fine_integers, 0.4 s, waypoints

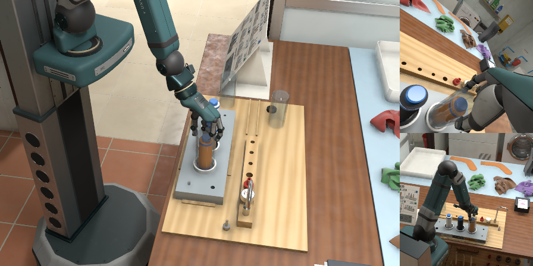R 515 -56 176, 0 0 -100, 99 -15 0, 31, tips 6 17 125, 24 81 126, 6 45 69. Base. Camera 923 -1009 1096, -31 68 -66, 90 43 3
51467,-5593,17609,23820,20474,-53,3062,554,1699,12474,2399,8054,12571,630,4468,6936,0,0,0

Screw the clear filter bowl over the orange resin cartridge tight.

51396,-5622,17623,23841,20442,-101,1759,1725,1370,12444,1266,8389,12525,634,4468,6859,-2,1,4
